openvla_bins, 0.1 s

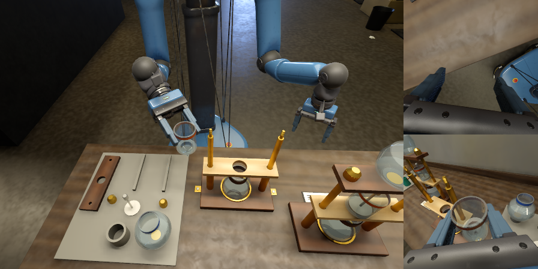R -43 1 558, 53 83 -20, -82 43 -37, 58. L 393 -7 767, 4 74 67, -80 -38 46, 94. Base. Camera 648, -2 -68 -74

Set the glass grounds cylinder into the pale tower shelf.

144 122 131 127 126 128 131 128 128 128 128 128 128 255 128 128 128
